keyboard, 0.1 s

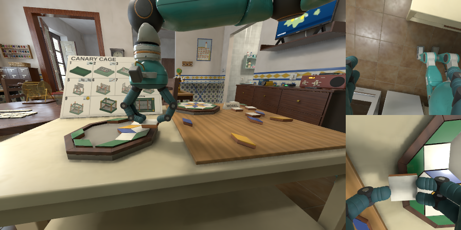R -57 107 305, 0 100 0, -100 0 9, 32, tips 0 -25 130, 12 24 131, -12 24 131. L -401 -113 -21, 0 100 0, 95 0 32, 126, tips 0 75 145, 12 -74 147, -12 -74 147. Base. Head -19 16. Camera 156, 0 27 96, 100 0 0

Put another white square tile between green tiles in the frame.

R> a23 s4 x15
